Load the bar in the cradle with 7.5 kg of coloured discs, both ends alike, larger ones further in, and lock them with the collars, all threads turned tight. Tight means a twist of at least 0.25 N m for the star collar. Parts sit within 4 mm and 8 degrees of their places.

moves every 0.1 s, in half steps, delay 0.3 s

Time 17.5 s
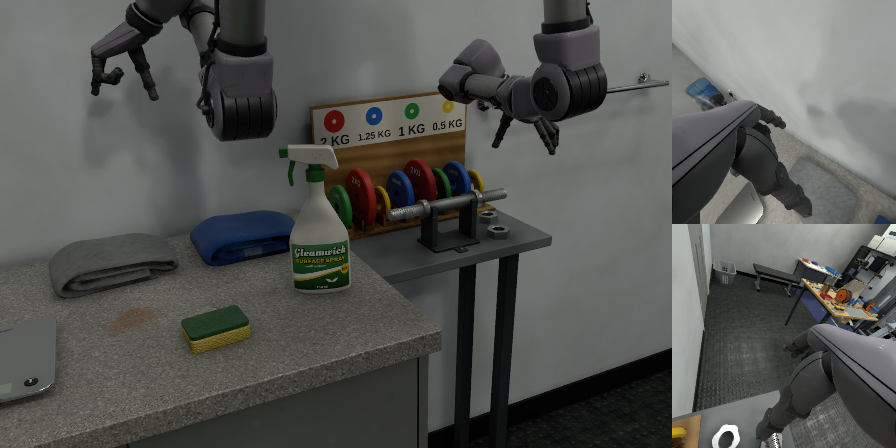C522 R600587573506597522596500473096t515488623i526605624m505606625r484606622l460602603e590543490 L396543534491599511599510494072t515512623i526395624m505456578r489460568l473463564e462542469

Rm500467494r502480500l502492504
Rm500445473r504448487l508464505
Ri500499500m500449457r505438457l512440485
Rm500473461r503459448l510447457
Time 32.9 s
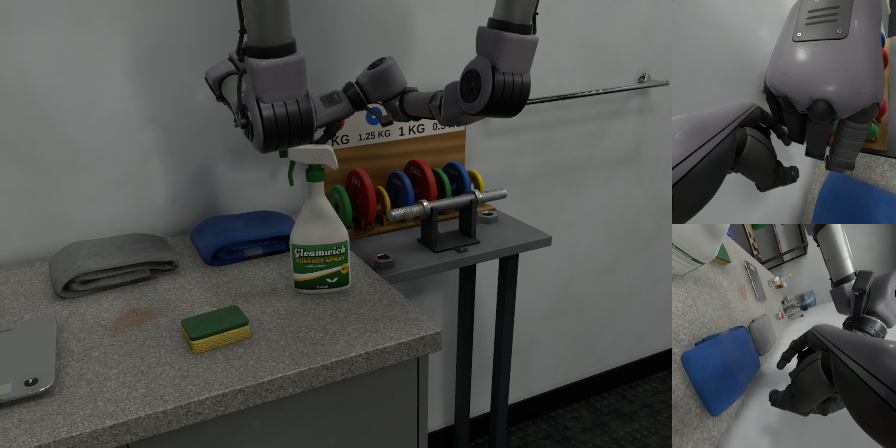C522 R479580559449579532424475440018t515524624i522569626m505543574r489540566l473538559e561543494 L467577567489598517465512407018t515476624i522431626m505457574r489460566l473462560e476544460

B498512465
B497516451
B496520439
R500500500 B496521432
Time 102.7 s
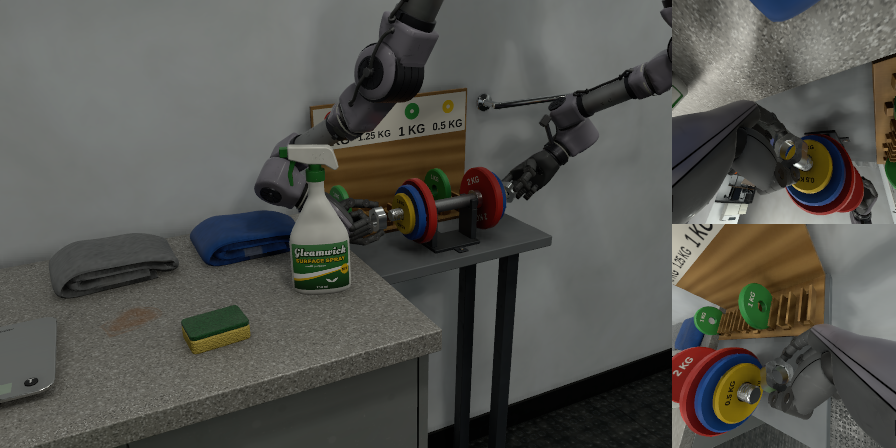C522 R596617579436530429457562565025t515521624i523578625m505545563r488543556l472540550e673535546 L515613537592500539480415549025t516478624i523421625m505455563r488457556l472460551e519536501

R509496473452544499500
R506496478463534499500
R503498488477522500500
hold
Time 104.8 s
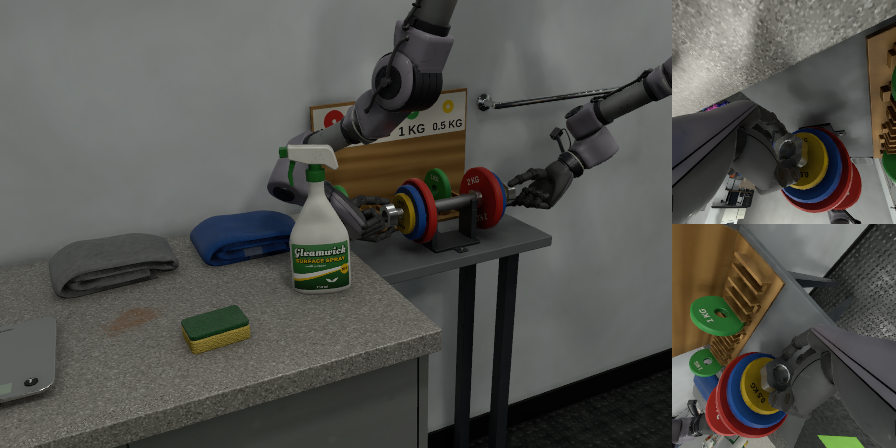C522 R593614569408500461488595529025t515522624i523579625m505545563r488543556l472540550e674531533 L521613540592499539481412543025t516478624i523421625m505455563r488457556l472460551e527540496

R495498501451500480500 L506502501532500512500
R495498501449500479500 L507502500532498512500
R497498501461500484500 L504500498524498510500
R505500503479500492500 L496500495513500505500
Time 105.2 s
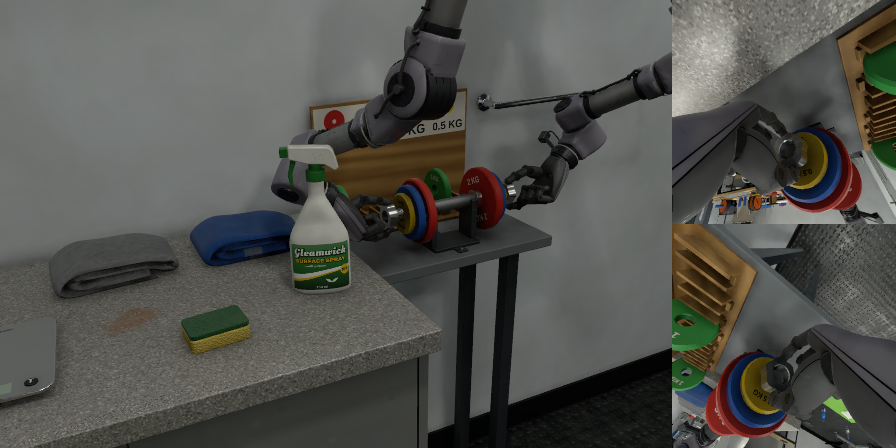C522 R592613569408500462503600495025t515522624i523579624m505545563r488543556l472540550e672533536 L521613539592499539490403523025t516478624i523421625m505455563r488457556l472460551e531541488

R507500504 L493500496
hold
hold
Rt505522494i497472493 Lt503478494i497529494
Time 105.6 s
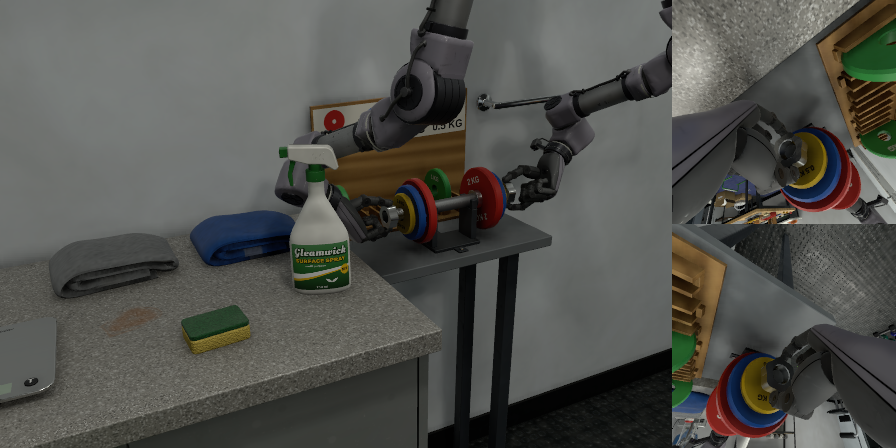C522 R592613569408500462513594469025t514522624i523579625m505545563r488543556l472540550e670535542 L521613539592499539496400506025t515477624i523420625m505455563r488457556l472460551e532542482

Rt500499500i500499500 Lt500501500i500501500
Ri500501500 Li500499500
L495500497
Rt500500499i500500499 Lt500500499i500500499
Ri500500499 Li500499500
R503498499t501493500i501505500m500499503r500499502l500499502 L500498500500508500500t500506500i500495500m500501502r500501502l500501502
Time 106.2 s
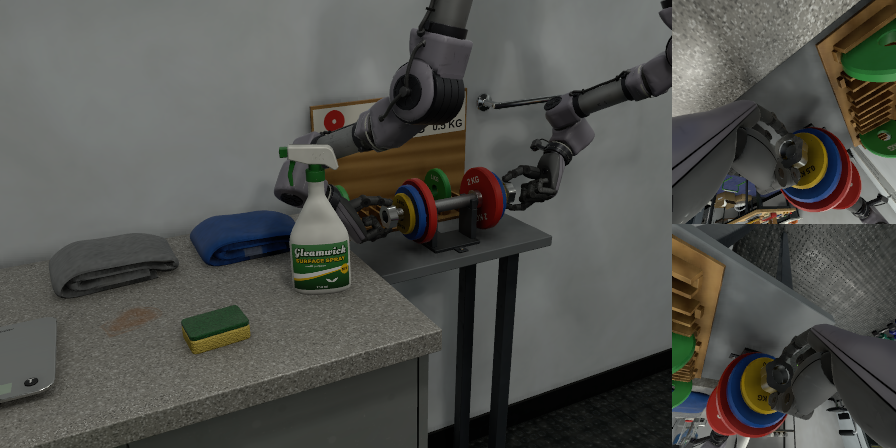C522 R593613570408500462513594468028t514520624i524581625m505545563r488543556l472540550e670535542 L521613539592499539496400506028t515480624i524418625m505455563r488457556l472460551e532542482

R502492497t501489500i501508501m500500506r500498506l500499504 L500496500501522498500t500511501i501493501m500501506r500501505l500501504
R505482484508500502500t501491501i501506501m500499507r500497507l500499505 L494488515501532498500i500496501r500501505l501502505
R510470467521500508500t500496501i500501501m500500506r500498506l500499505 L484480539500534500500t500505500i500500501m500500506r500501505l500501505
R515456460531500514500t500500501i500497501m500500505r500499504l500499504 L482462543507526504500t500501500i500503500m500500505r500501505l500501504
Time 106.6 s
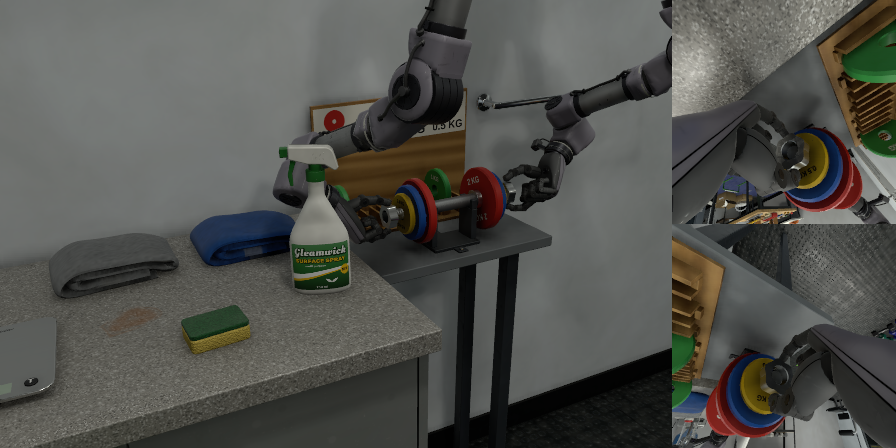C522 R593613570408500462513594468033t515516623i524585624m505544565r488542557l472540551e671535542 L520613538594499535497400506033t515483624i524415625m505456564r488458557l472461552e531542485

R510446476535500516500l500499504 L491440523523512509500t500499500m500500505r500501504
R500444496536500517500t500501500m500500502r500500502 L508436482530504513500i500506500r500501503
R487454522535500516500i499492500 L526450444528500512500i499508500l500500501
R480476542535500516500i499494500 L535480425519500507500i499510500
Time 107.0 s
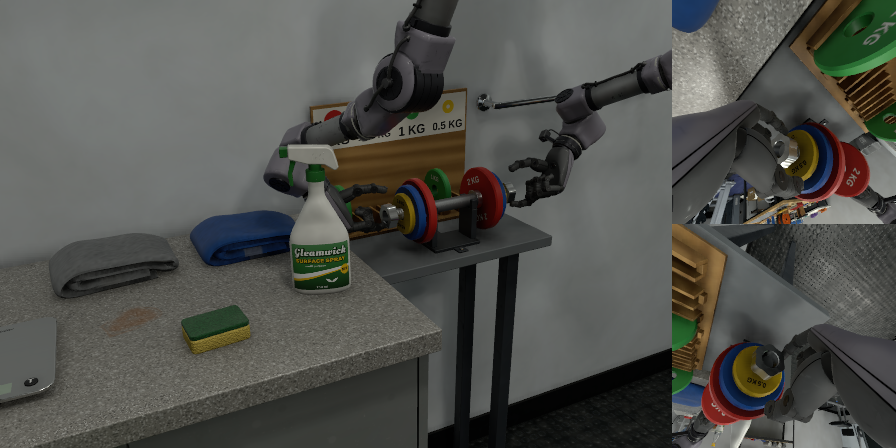C522 R595607565408501461509598481043t515510624i524590625m505544572r489540564l473538557e676530534 L518609544599499517498400504042t515490624i524410626m505457571r489459563l473462558e527540496

R475508550533502515500 L536522419i500505500
R480538542523502509500i500505500 L523552453i501495501
R486558527i501510500 L510566492i501491501
R499568497502500501500i501515500 L495560525i501487501
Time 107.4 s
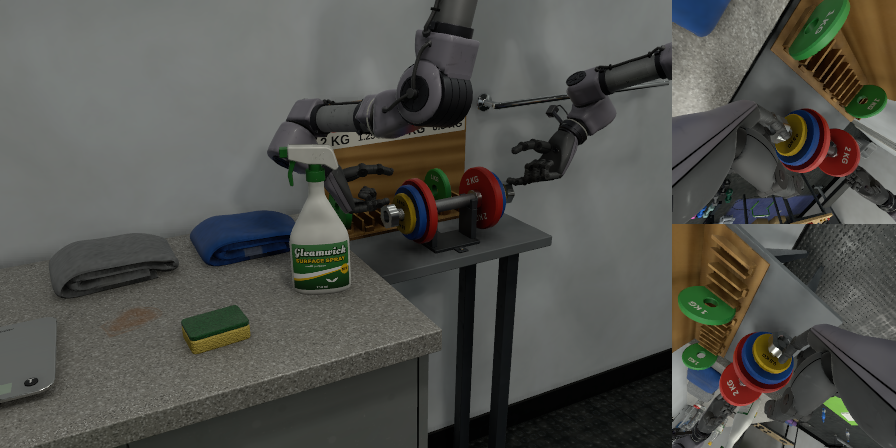C522 R594598567408500461498600506036t515511624i523580626m505544574r489540566l473538559e681525529 L521599536599505516508402483035t515490624i523423625m505457574r489460566l473462559e535542476

R513562466i502516500 L488540548501500498500i501486500
R522538448i501510499 L483512557i501490500
R523506442i500503500 L479482555
R520476451i500498500 L485458537i500501500
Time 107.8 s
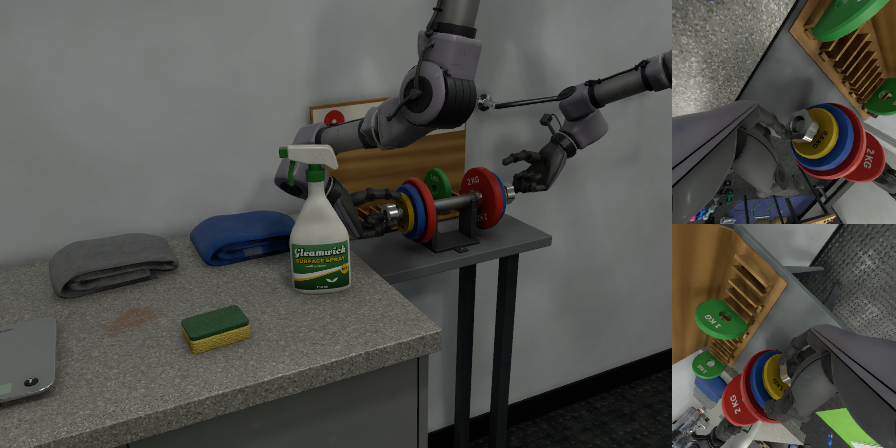C522 R591607573408500462493598517037t515511624i524582626m505544574r489540566l473538559e675530534 L523610532599504516507402484037t515489624i524419626m505457574r489460566l473462559e535542478

R511450465i499494501 L496440514
R501438494i499492501 L509440485i500507500
R485436526i499488501 L520452454i499513501
R476460553i499491500 L529484436i499514501
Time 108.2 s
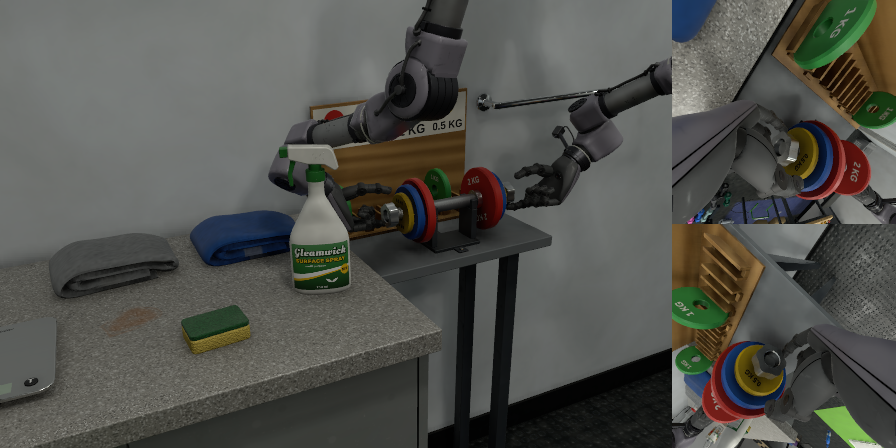C522 R595610562408500462493598516043t515510624i525593625m505544574r489540566l473538559e677527527 L519608543599504515506402483043t515489624i525406625m505457574r489460566l473462559e531542488

R467496567 L534526423i499511500
R476532553i500503500 L524554451
R481558535i501509501 L510568487i501493500
R497568501i501514501 L496562523i501488501
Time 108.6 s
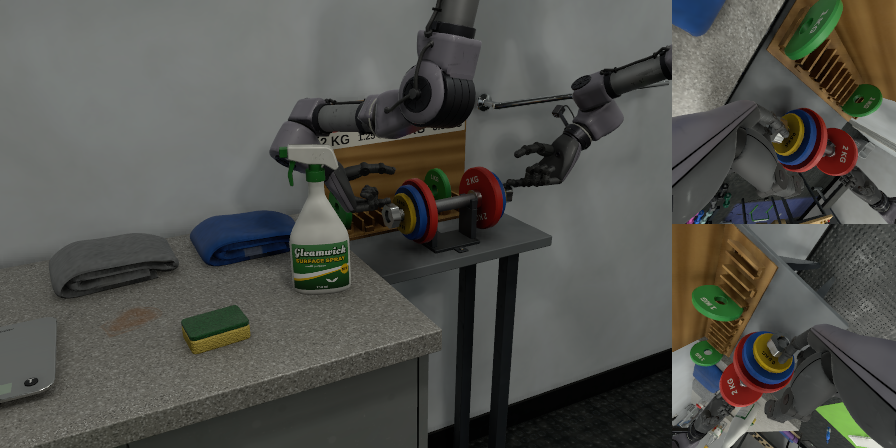C522 R593599567408501462494599516035t515510624i523578625m505544574r489540566l473538559e679525528 L523599535599505516508402482035t515490624i523423625m505457574r489460566l473462559e537542473

R512564468i502518501 L485544549i502485501
R523538446i501512500 L481512559i501489500
R523506442 L479482555i501495500
R518476450i500501500 L487458538i500499500
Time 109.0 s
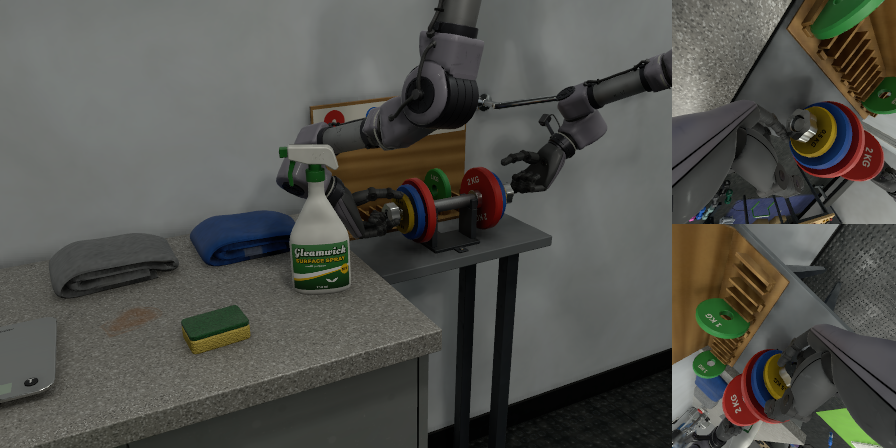C522 R590607573408500462493598517036t515511624i523579626m505544574r489540566l473538559e675531533 L524610532599504516506402484035t515489624i523421625m505457574r489460566l473462559e536542478

R513450466i500498500 L495440516i500503501
R501436494i500495500 L509440485i499507501
R486436527i499490500 L521452452i499512501
R476460553i499490500 L529484436i499515501
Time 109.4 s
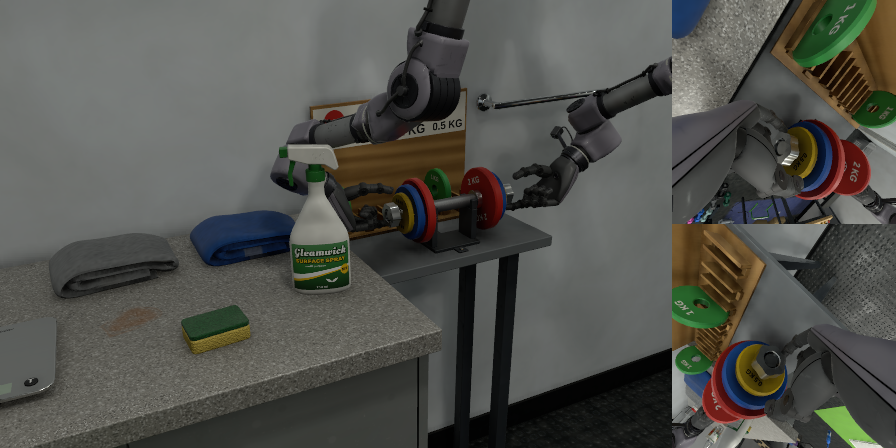C522 R594610562408500462493598516043t515510624i525593626m505544574r489540566l473538559e676527527 L520608543599504515506402483044t515489624i525405625m505457574r489460566l473462559e532542488

R465496570i500498500 L534530423i499515501
R472532555i500504500 L523556449
R481558535i501510501 L510568487i501493500
R498568499i501515501 L496560523i501488500
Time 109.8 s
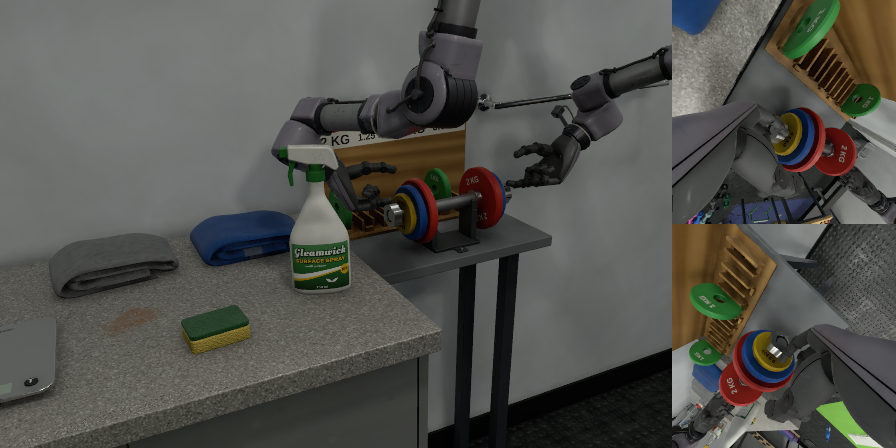C522 R593599565408501462494599515037t515510624i524580625m505544574r489540566l473538559e679524525 L523598538599505516508402481037t515490624i524419626m505457574r489460566l473462559e537542475

R512564468i502518501 L485544549i502485500
R520538447i501511500 L480514560i501488500
R522506443i500503500 L478482557
R520476451i500497500 L485458537
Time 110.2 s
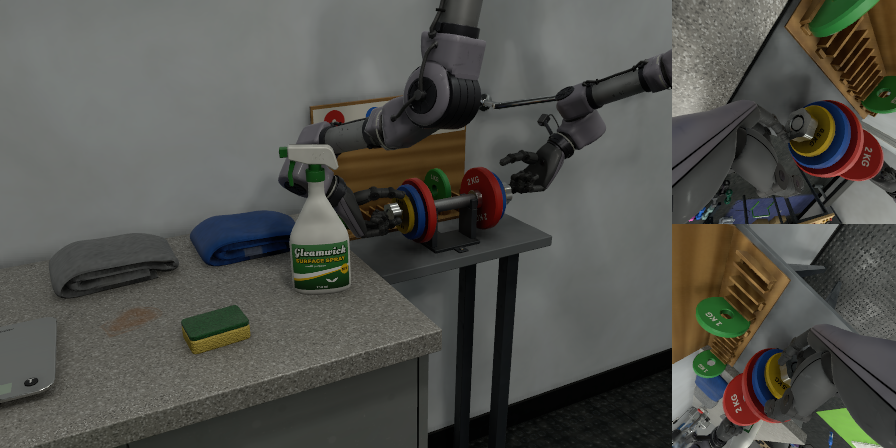C522 R589607572408500462493598517037t515511624i524582626m505544574r489540566l473538559e674531533 L525610532599504516506402484035t515489624i523422625m505457574r489460566l473462559e536543478

R513450466i499494500 L496440514i500503501
R500438493i499492500 L509440485i499507501
R485438529i499488501 L520454454i499513501
R476460553i499491500 L529486436i499514501
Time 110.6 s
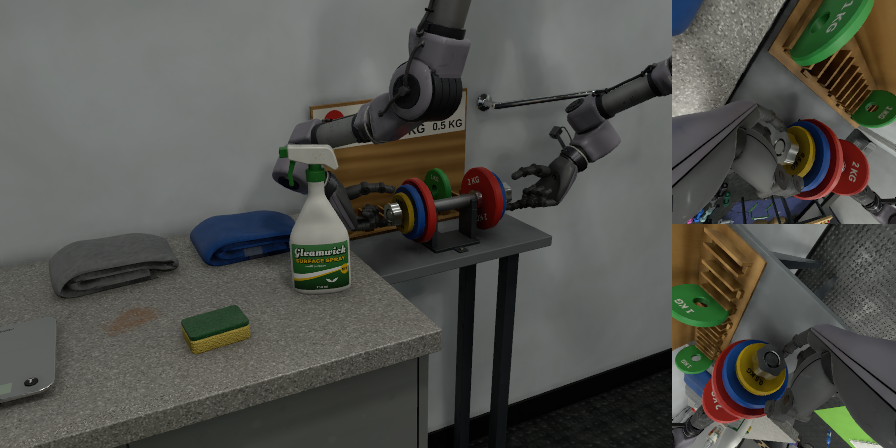C522 R594610561408500462494598516043t515510624i525593625m505544574r489540566l473538559e675527526 L521608544599504515506402483043t515489624i525406625m505457574r489460566l473462559e533542488

R468498565 L533530424i499511500
R472532555i500503500 L522556450i500499500
R482556534i501509501 L509568489i501493501
R497566501i501515501 L496560523i501488501
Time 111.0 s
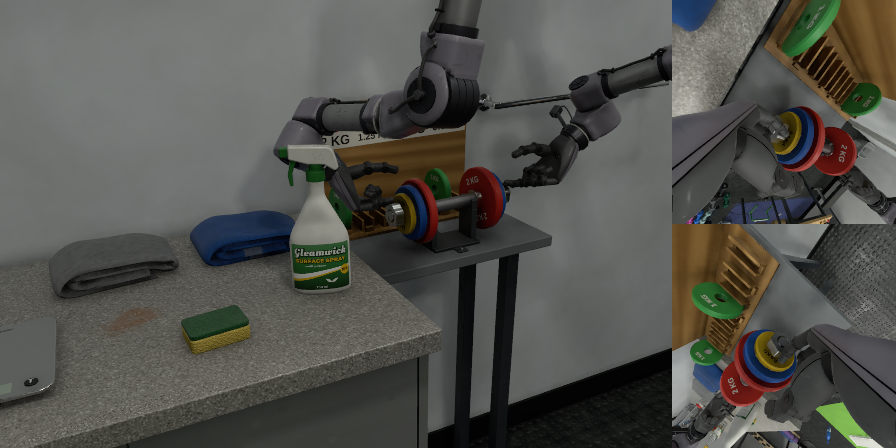C522 R592599566408501462494599516035t515510624i523577625m505544574r489540566l473538559e677526527 L524599536599505516508402482035t515490624i523423625m505457574r489460566l473462559e539542473

R512564468i502519501 L488542548i502485501
R517544459i501513500 L486522547i501489500
R510520476 L491508527
Ri500498500
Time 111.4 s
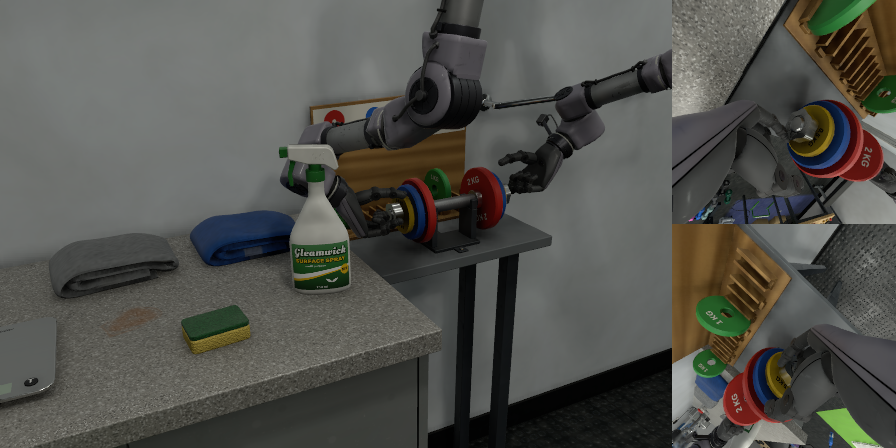C522 R588607572408500462493598517036t515511624i523578626m505544574r489540566l473538559e673531532 L526610533599504516506402484035t515489624i523421626m505457574r489460566l473462559e537543478

Ri499494500 L501502498i500503500
Ri499493500 Li500505500
Ri499494500 Li500506500
hold
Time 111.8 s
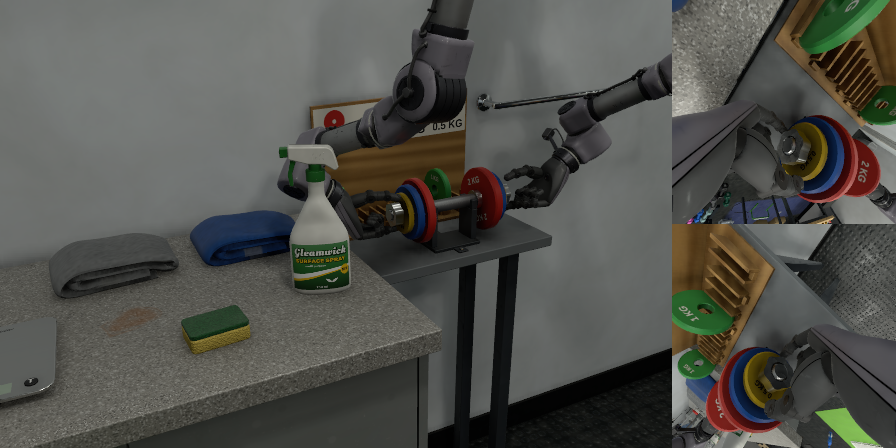C522 R591613566408500462493598516041t515510624i524589626m505544574r489540566l473538559e672531531 L524613539599504515506402483041t515489624i524411626m505457574r489460566l473462559e534542486

Ri500496500 Li500504500
Ri500495500 L499500502i500505500
R498500499500502500500 L497500505500502500500
R502496492500504500500i499495500 L493496512500504500500i500505500
R510488471i499494500 L487480530i500505499
R516478454 L485462537
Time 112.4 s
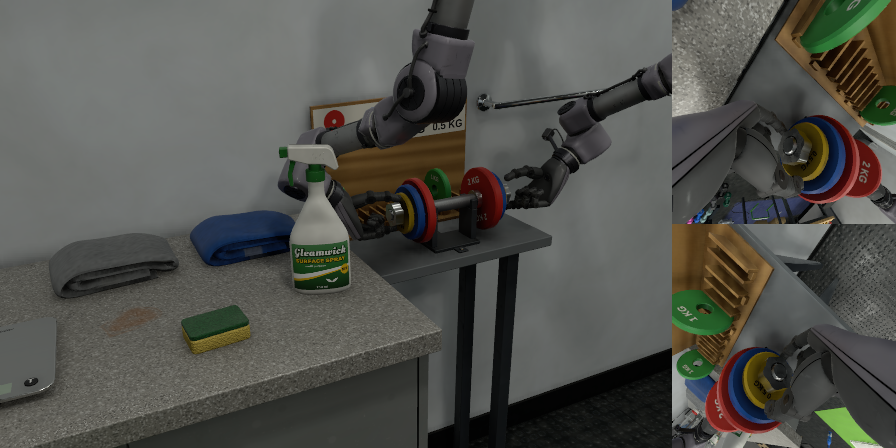C522 R590613567408500462493598516039t515511624i524585626m505544574r489540566l473538559e672531531 L524613539599504516506402484039t515489624i524415626m505457574r489460566l473462559e534542486

R514456457i499489500 L490444524i499508499
R505438480i499488500 L502438497i499510500
R491436515i499488499 L517448464i499510500
R480450542i499494499 L526472441i499508500
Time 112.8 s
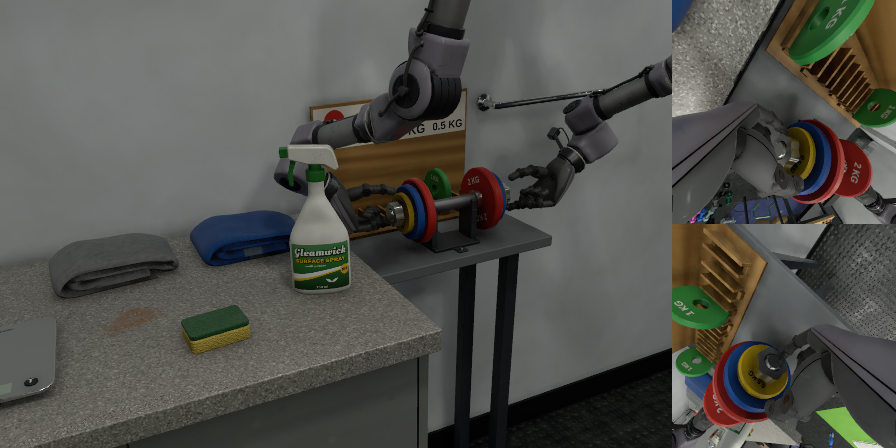C522 R592611561407500463494599516040t515511624i524588626m505544574r489540566l473538559e673528526 L522609545599504514506402483040t515489624i524413625m505457574r489460566l473462559e532542490

R475484557i500499500 L525508438i500502500
R476518560i500504501 L522540448i500498500
R483548541i501507501 L513560478i501493501
R493562512i501512501 L502564508i501488501
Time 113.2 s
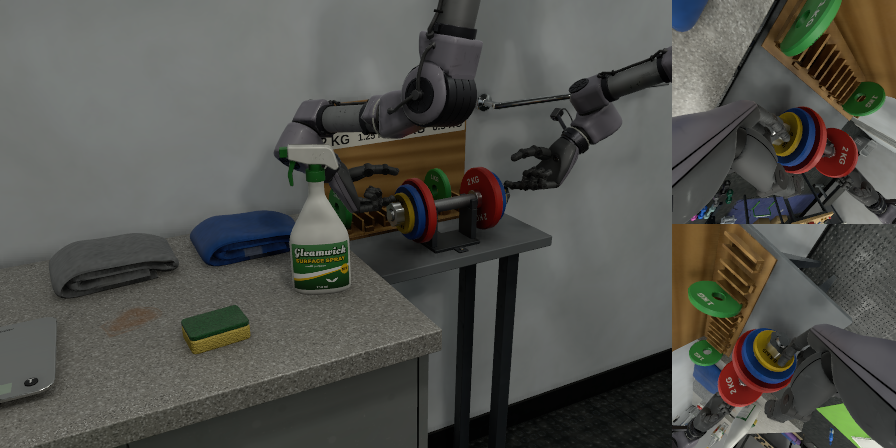C522 R591599562407500463494599516034t515511624i523575625m505544574r489540566l473538559e677524522 L524599540599505514507402483034t515489624i523424625m505457574r489460566l473462559e537543479

R509562477i501513500 L492550542i502484502
R518550457i501511500 L486528559i502483501
R515528463i500503500 L488510544i501493500
Ri500498500 Li500499500
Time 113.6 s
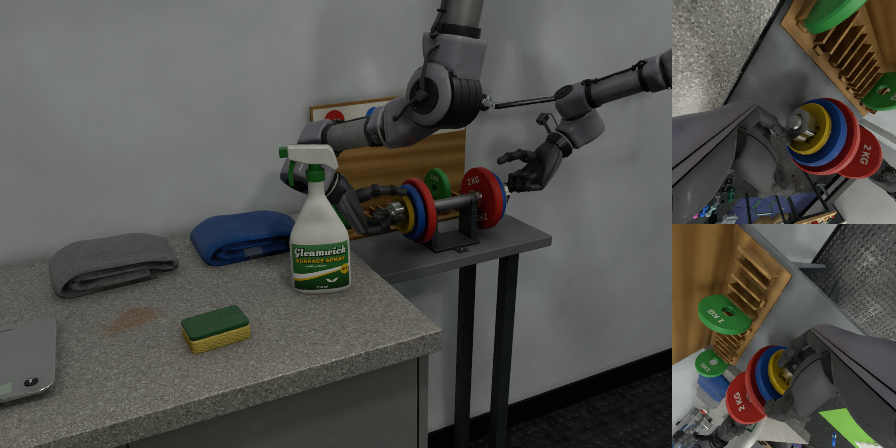C522 R587606572407500464493598517034t515511624i523575625m505544574r489540566l473538559e672531531 L526609533599504514506401484032t515489624i523429625m505457574r489460566l473462559e537543479

R502502497i500496500 Li500504500
Ri500495500 Li500506500
Ri500495500
Ri500495500 Li500503500
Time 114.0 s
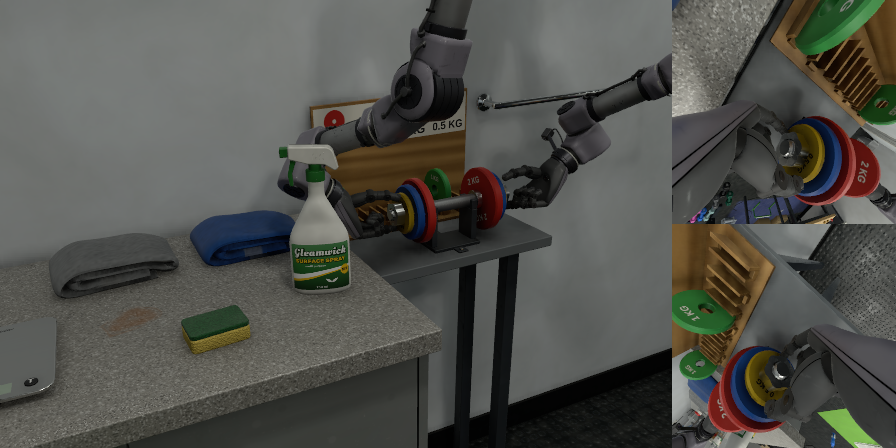C522 R589613566407500463493598516040t515510624i524587626m505544574r489540566l473538559e671531529 L524613541599503514506402484040t515489624i524412626m505457574r489460566l473462559e533542489

R499502502503500502500 L499502502492500498500i500503500
R498504503510500503500i499494500 L500504504474500494500i500504500
R497506505521500508500 L500506507453498486500
R496508507536500514500i500495500 L500508507433494479500i500503500
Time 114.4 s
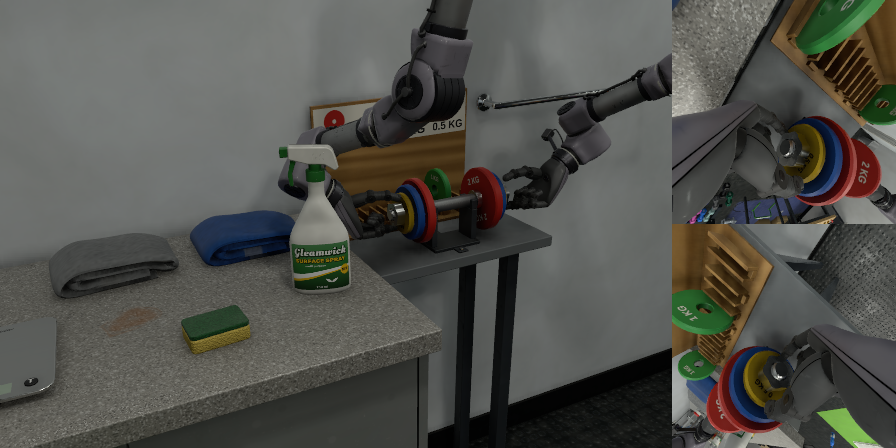C522 R589613566407500463494598516039t515510624i524585625m505544574r489540566l473538559e671531529 L524613541599504514506401484039t515489624i524416626m505457574r489460566l473462559e534542488

R496510507544500517500 L500508504432490478500i500501500
R497506505545500518500 L501502503443488483500i500499500
R501502503534500513500t500502500i500501500 L501500498464490490500t500498500i500503500
R503502499518500506500t500505500 L502500497484494495500t500495500i500507500
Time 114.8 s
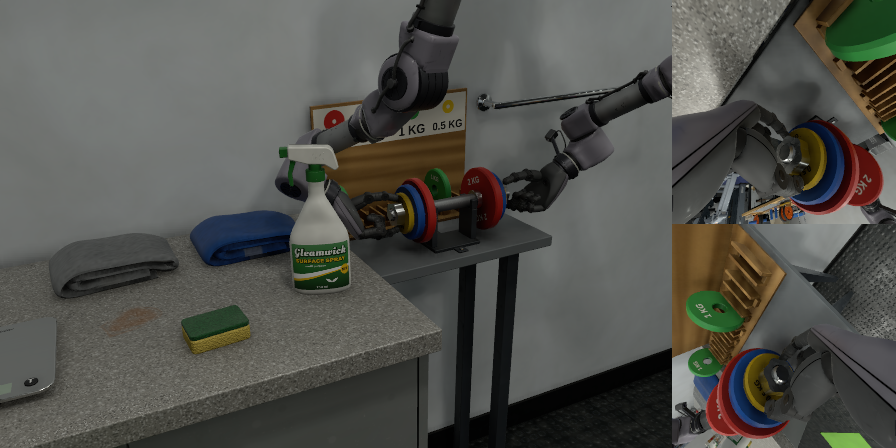C522 R589614567407500463486593535037t515511624i524581626m505544574r489540566l473538559e671531530 L524614542599497517494402521036t515489624i524420626m505457574r489460566l473462559e529540499

Rt500509500i500502500 L500500500t500491500i499510500
Rt500510500 Lt500490500
Rt500503500i500499500 Lt500494499i499508498
Rt501509499i499488499m500500499r500500499l500500499 Lt502477495i498526492m500500497r500500498l500500498
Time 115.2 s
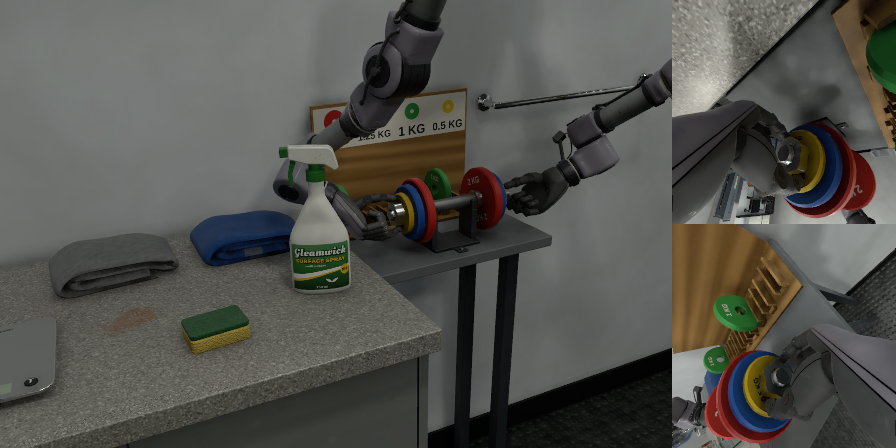C522 R589615568407501463480583552033t515514624i524580626m505544574r489540566l473538559e671531531 L524614542597495524485410541031t515486624i523424626m505457574r489460566l473462559e523536508

Rt502525494i498472494m500500497r500500497l500500497 Lt504460487i497540483r500500497
Rt504541485i497461485 Lt505455483i496544479m500500497l500500497
Rt505545482i497459482m500500497r500500497 Lt506453482i496546478m500500497r500500497
Rt506548480i496456480m500500497r500500497l500500498 Li496546477m500500497r500500497l500500498
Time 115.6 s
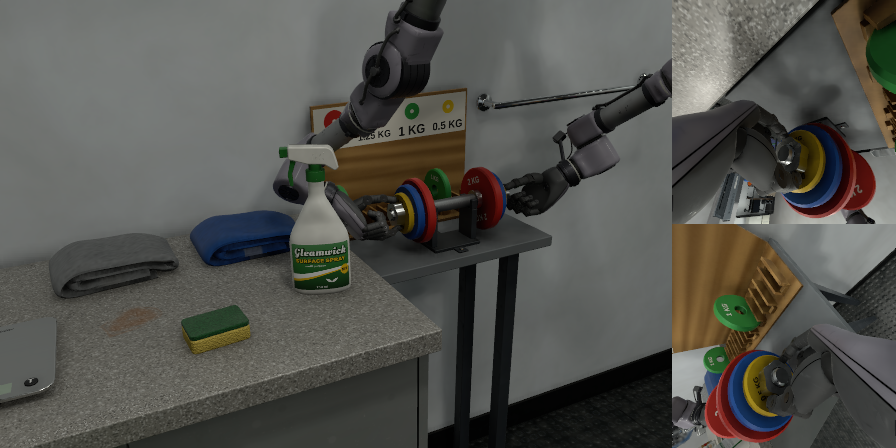C522 R589615567407500463480583552028t515517624i523576625m505544573r489540565l473538558e671531531 L524614542597495524485410541027t514483624i523426625m505456572r489460564l473462558e523536508

R499500497489500496500t508547480m500500497r500500497l500500498 L498500499508504502500t508455482m500500497l500500498
R499500497468500488500m500500497r500500497l500500498 L498502499522512506500t509455482m500500497r500500497l500500498
R500500496453500481500t511546481m500500497r500501497l500500498 L498502499532514509500
R500500496448500478500 L498500499535512511500t509456483i496546478m500500497r500499497l500499498
